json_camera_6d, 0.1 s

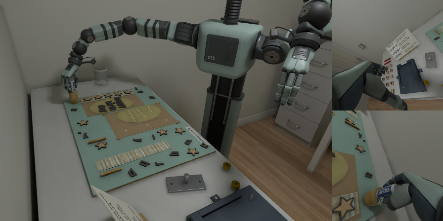R -472 -116 1121, -4 86 50, -45 43 -78, 25, tips 13 21 105, 17 58 105, 4 58 105, -10 53 102. L 303 -47 579, -5 86 51, 52 -41 75, 81, tips 13 10 103, 18 -89 104, 3 -89 105, -11 -90 102. Base. Camera 584, 5 -86 -50
{"right": {"position": [-0.472, -0.116, 1.121], "rotation": [0.892, 0.257, -0.371, -0.450, 0.431, -0.782], "gripper": 0.025, "thumb": [0.013, 0.021, 0.105], "index": [0.017, 0.058, 0.105], "middle": [0.004, 0.058, 0.105], "ring": [-0.010, 0.053, 0.102]}, "left": {"position": [0.303, -0.047, 0.579], "rotation": [-0.853, -0.297, 0.428, 0.519, -0.412, 0.749], "gripper": 0.081, "thumb": [0.013, 0.010, 0.103], "index": [0.018, -0.089, 0.104], "middle": [0.003, -0.089, 0.105], "ring": [-0.011, -0.090, 0.102]}, "base": [0.000, 0.000, 0.000]}

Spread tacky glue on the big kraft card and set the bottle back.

{"right": {"position": [-0.472, -0.116, 1.121], "rotation": [0.892, 0.257, -0.371, -0.450, 0.431, -0.782], "gripper": 0.035, "thumb": [0.013, 0.014, 0.105], "index": [0.017, 0.065, 0.105], "middle": [0.004, 0.065, 0.105], "ring": [-0.010, 0.062, 0.102]}, "left": {"position": [0.302, -0.048, 0.580], "rotation": [-0.853, -0.297, 0.428, 0.519, -0.412, 0.749], "gripper": 0.081, "thumb": [0.013, 0.010, 0.103], "index": [0.018, -0.089, 0.104], "middle": [0.003, -0.089, 0.105], "ring": [-0.011, -0.090, 0.102]}, "base": [0.000, 0.000, 0.000]}
